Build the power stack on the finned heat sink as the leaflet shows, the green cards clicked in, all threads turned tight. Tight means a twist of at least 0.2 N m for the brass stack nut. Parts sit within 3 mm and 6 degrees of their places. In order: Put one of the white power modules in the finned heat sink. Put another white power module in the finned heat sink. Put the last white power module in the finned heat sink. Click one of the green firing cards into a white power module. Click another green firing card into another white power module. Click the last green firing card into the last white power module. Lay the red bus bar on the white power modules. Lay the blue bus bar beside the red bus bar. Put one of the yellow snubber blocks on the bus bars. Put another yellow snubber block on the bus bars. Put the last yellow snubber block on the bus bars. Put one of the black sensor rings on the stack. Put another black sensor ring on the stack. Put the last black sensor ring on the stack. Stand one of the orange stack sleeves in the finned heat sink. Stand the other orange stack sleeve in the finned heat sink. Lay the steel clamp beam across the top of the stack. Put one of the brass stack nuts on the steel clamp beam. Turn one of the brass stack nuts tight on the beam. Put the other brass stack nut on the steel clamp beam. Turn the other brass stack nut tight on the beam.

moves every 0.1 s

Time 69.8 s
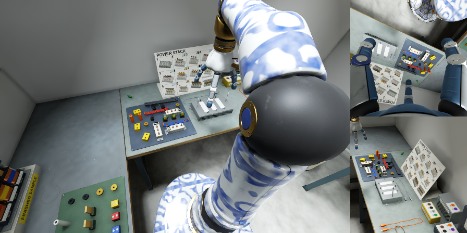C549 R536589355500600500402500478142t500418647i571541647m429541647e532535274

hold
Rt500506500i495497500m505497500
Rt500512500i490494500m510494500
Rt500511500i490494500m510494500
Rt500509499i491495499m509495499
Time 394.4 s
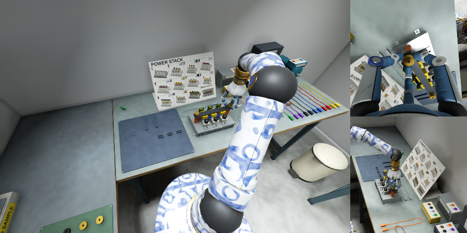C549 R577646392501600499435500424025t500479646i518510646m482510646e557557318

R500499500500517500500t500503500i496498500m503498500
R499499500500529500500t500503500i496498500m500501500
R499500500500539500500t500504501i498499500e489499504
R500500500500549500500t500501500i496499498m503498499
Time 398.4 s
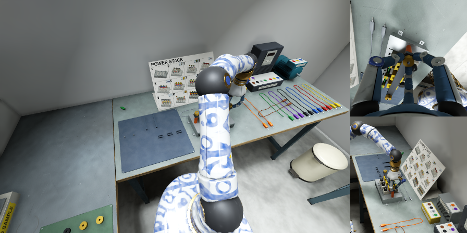C549 R578646392501600499532499405025t500480646i517510646m481511646e527566331

R500499500500439500500
R500499500500438500500
R500499500500438500500i502501500
R500499500500439500500
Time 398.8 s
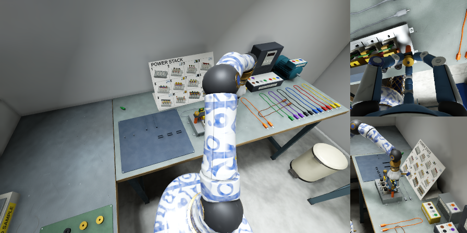C549 R578646392501600499593498464026t500480646i518510646m481512646e531563329

R500499500500439500500
R500500500500439500500
R500500499500439500500
R500500499499439500500t500500499
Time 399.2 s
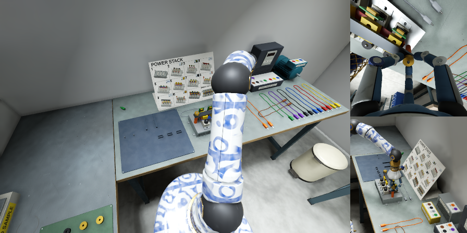C549 R577646392501600499587499549027t500480646i519511646m481512646e536560326

R500499500499438500500
R500499501500438501500
R500499500500439501500
R501499500500439500500
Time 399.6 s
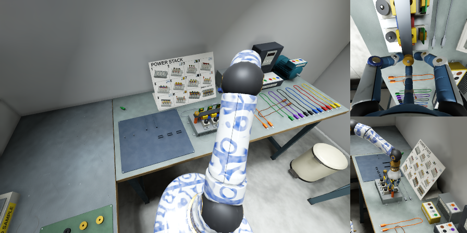C549 R577646392501600499517501598027t500479645i519511646m481512646e542558323

R500500500500439500500t500501500
R500500500499439500500
R500500500499439500500
R500500500500438500500
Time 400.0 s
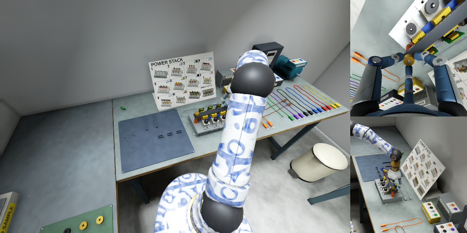C549 R577646392501600499435502576027t500480645i519511646m481512646e547557322

R500500500500438500500
R500499500500439500500e508500497
R500499500499439500500t500498501
R500500500499439500500m499500500
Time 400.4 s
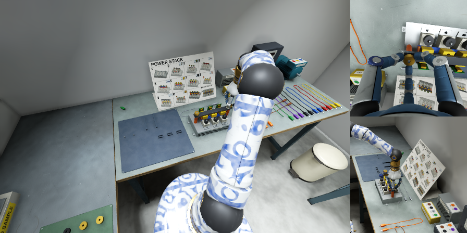C549 R577646392501600499400501498027t500479646i519511646m481512646e551557320

R500500500500439501500t500498501
R500500500500438501500i501501500
R500500499500442500500t500499500
R499500500500463500500
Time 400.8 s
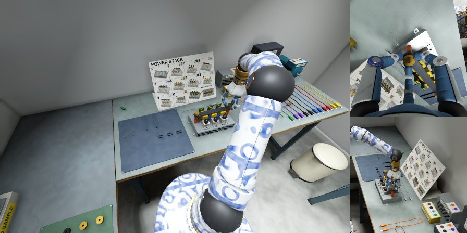C549 R577646392501600499434500425029t500478646i520511646m480512646e556557318

R499500500500486500500
hold
hold
R500499500500501500500t500502500i498499500m502498500
R500498500500503500500t500504500i496498500m504497500
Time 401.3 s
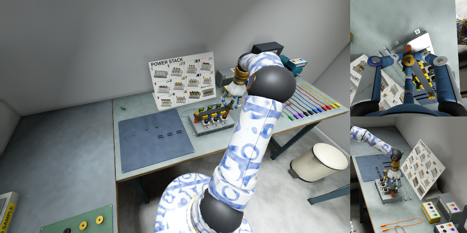C549 R577646392501600499437500422029t500478646i520512646m480512646e557557318

R500499500500509500500
R500500500500517500500t500504500i496498500m504498500
R500500500500529500500t500504500i496498500m504498500
R500500500500539500500t500501500i497498499m503498499
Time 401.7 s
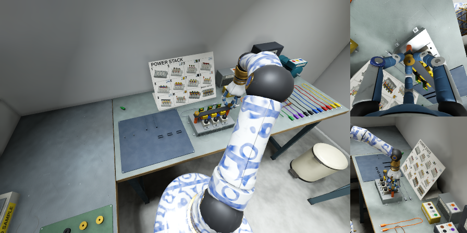C549 R577646392501600499421500439022t500482647i517510647m484510647e555557318

R500500499500549500500t500505498i492496496m508495496
R500500499500555500500t500509495i486494492m512492492
R500500500500558500500t500510495i486494493m513492493
R500500500500559499500m512492493
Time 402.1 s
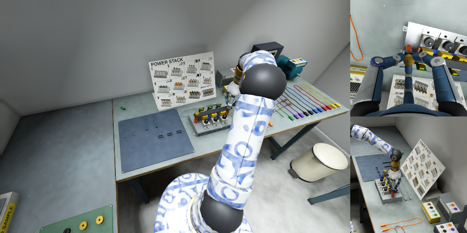C549 R577646392501600499400501510019t500482646i516508646m485509646e551557320

R500500500500560499500
R499500500501559500500
R500500500501559500500
R500500501500559500500
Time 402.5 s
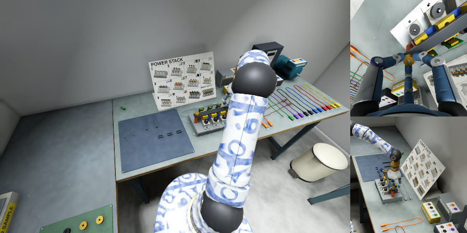C549 R577646392501600499442501581019t500482646i516508646m485508646e547557321

R500500501500559500500
R500500501500559500500
R500500500500559500500e485503506
R500500501500559500500
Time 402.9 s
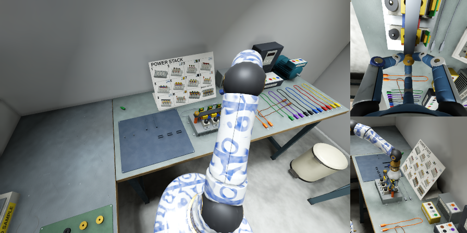C549 R577646392501600499523501597019t500482646i516508646m485508646e542558324

R500500501500559499500
R500500501500559499500
R500500500501559500500
R500500500501559500500i488496494
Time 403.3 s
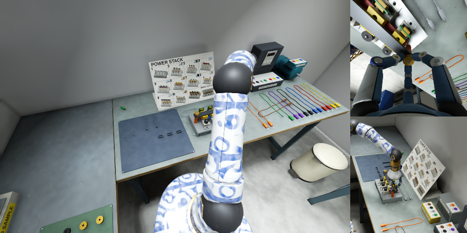C549 R577646392501600499588500548019t500482646i515508646m484508646e537560326

R500500500500559500500
R500501501500559500500
R501501501500559499500
R501500500500559499500
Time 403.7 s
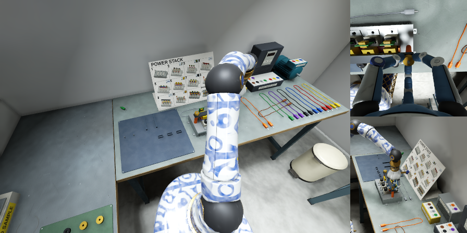C549 R577646392501600499597499476019t500482646i515509646m484508646e532562328

R501501500500559500500
R500501500500559500500
R501501500500559500500e486511509
R501501500500559500500
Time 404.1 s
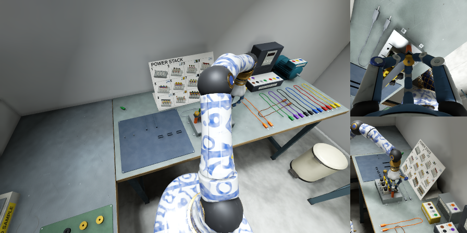C549 R577646392501600499536499407019t500482646i515509646m484508646e527565331

R500501500500559500500
R500501500499556500500
R501501500499536500500
hold
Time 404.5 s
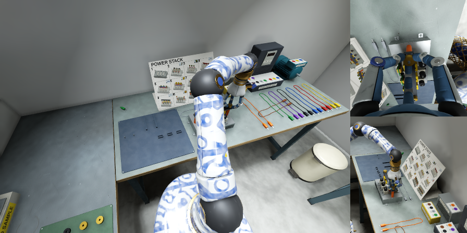C549 R578646392501600499465499406019t500482646i515509646m484508646e523569333

R500501500500502499500i489493494
hold
hold
R501501500500498501500t500507497i491495496m510495495
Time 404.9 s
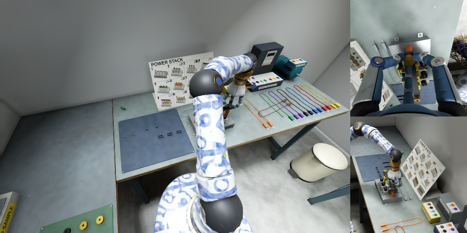C549 R577646392501600499463500407019t500482646i516509646m484508646e523569333

R500501500500494501500t500502499i497498499m503498499
R500501500500485500500t500499500i501500500m499500500
R500501500500474500500i501500500m499501500
R500501500500458500500t500498500i502500500m499501500
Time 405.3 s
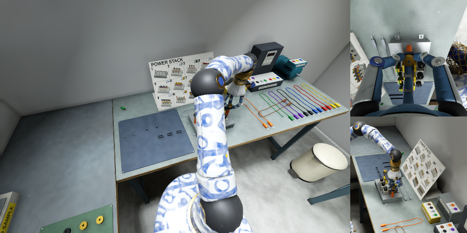C549 R577646392501600499482499402022t500481646i517510646m482508646e524568333

R501500500500445500500t500498500i502500500m499502500
R500499500500439500500
R500499500500439500500
R500499500500439500500t500499500i501501500m499501500
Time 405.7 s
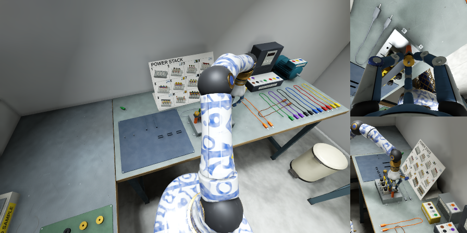C549 R577646392501600499560498420026t500479646i519510646m481510646e529564330

R500499499500438500500
R500499500500438500500t500499500
R500499500500439501500t500499500m499501500e510495495
R500500500500439501500
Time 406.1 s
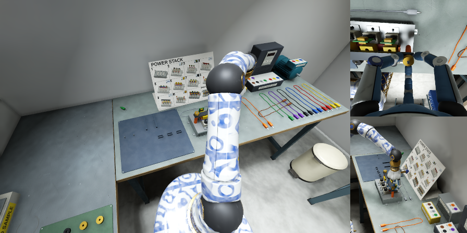C549 R577646392501600499600499496028t500478646i519511646m481511646e533561327

R500500500500439500500t500499500
R500499500500438500500
R500499500499438500500t500499501i501500500
R500499500500439500500
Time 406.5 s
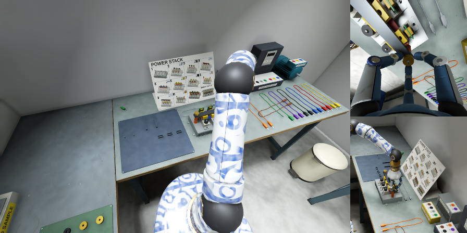C549 R577646392501600499566500575029t500477646i519511646m480511646e538559325

R500500500500439500500
R500500500500439500500
R500500500499438500500
R500499500499438500500
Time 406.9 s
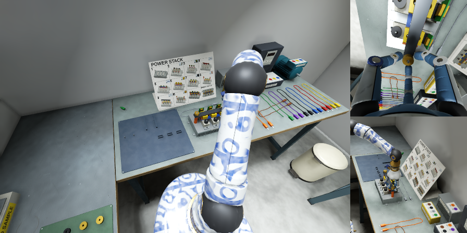C549 R577646392501600499485501599030t500477647i520511646m480511646e544558323

R500499500499439500500
R501500500500439501500
R500500500500439501500
R500500499500439500500
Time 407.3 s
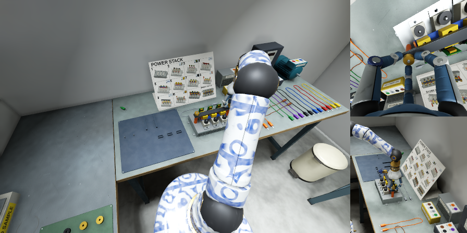C549 R577646392501600499414501551030t500477647i520511646m480511646e549557321

R500500499500438500500
R501500500500438500500
R501499500500439500500
R500499500499439500500
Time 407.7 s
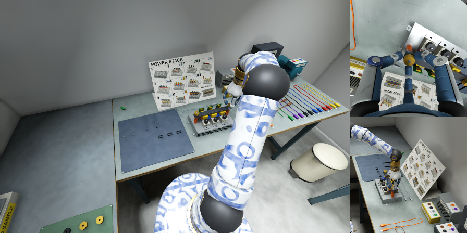C549 R577646392501600499403501476030t500477647i520511646m480511646e554557319

R500500500499443500500
R500500500500463500500
R500500499500485500500
hold
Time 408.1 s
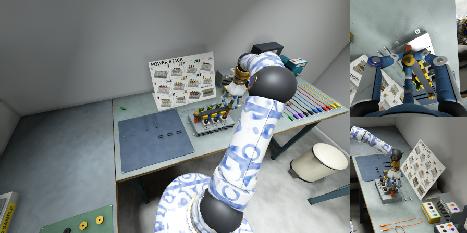C549 R577646392501600499438500421030t500477647i520511646m480511646e557558318

hold
R500500500500502500500t500503500i498499500m502499500
R500500499500504500500t500506500i496498500m504498500
R500500499500509500500
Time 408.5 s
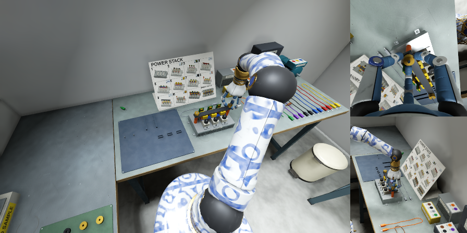C549 R577646392501600499436500423026t500479647i519510646m481511646e557558318

R500499500501517500500t500506500i496498500m504498500
R500499500501528500500t500500499i496498500m501500500
R500500500500539500500t500504498i496498498m504497498
R500500500500548500500t500510495i489494494m511492494
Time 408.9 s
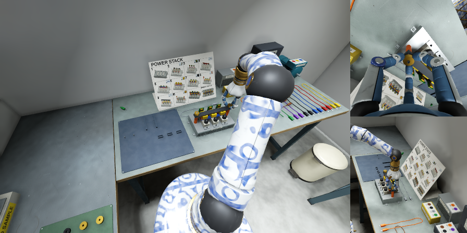C549 R577646392501600499412500452022t500481647i516509647m483511647e555557318

R500500500500553500500t500516493i483491490m518487489
R500499500500556500500t500517492i481490489m519486488e486500505
R500499500500556500500
R500499501500556499500
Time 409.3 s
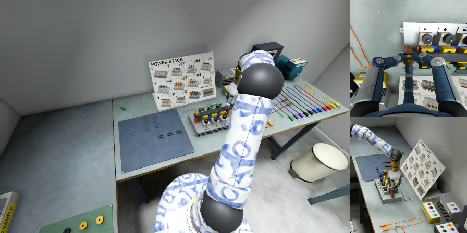C549 R577646392501600499404501528019t500483646i515509646m485511646e550557320

R500499501500556499500
R500499500501557500500
R500499500501557500500
R500499500500557500500m517485489
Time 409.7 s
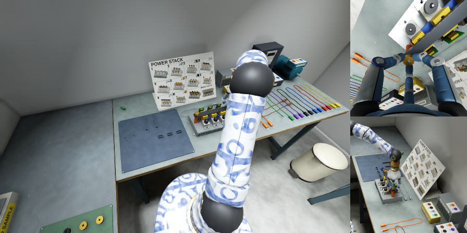C549 R577646392501600499445501584019t500483646i515508646m485511646e546557322

R500500501500556500500
R501500500500556500500
R501499500500556500500
R501499500500557500500
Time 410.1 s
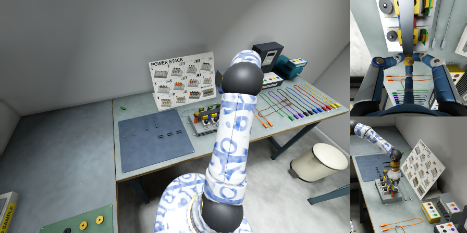C549 R577646392501600499532501595019t500483647i515508646m485510646e542558324

R500500500500557499500
R500500500500556499500
R500500500501556500500e486504506
R501500500501556500500m516485488
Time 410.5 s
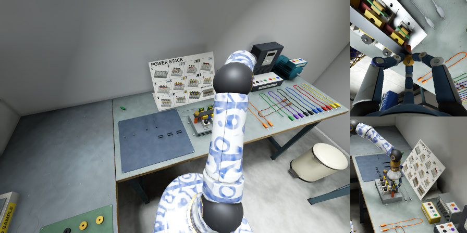C549 R577646392501600499591500542019t500483647i515508646m485510646e536560326

R500500500500555500500
R500500501500546500500
R500500501500534499500
R500500501500519499500m516483488
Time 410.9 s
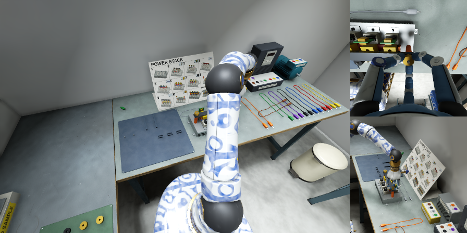C549 R577646392501600499598499478019t500483647i516507646m485510646e532562328

hold
R501500501i480493489m515483489
hold
hold
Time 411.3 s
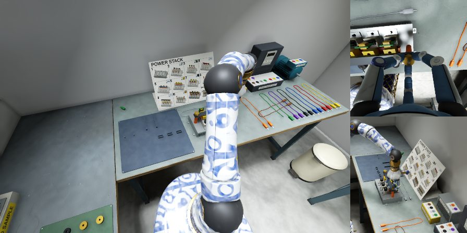C549 R577646392501600499596499472018t500483647i516507646m485508646e532562328

R501500501500514500500
R500500501500527500500
R500500501500533500500m516487490
R501500501500532500500
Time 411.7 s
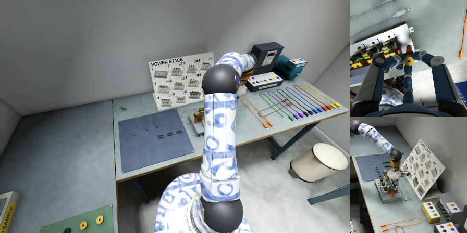C549 R577646392501600499583499445018t500483646i517506646m485508646e530563329

R501500501500521499500i478495489
R501500500500509499500
Ri479498490m516483489
hold
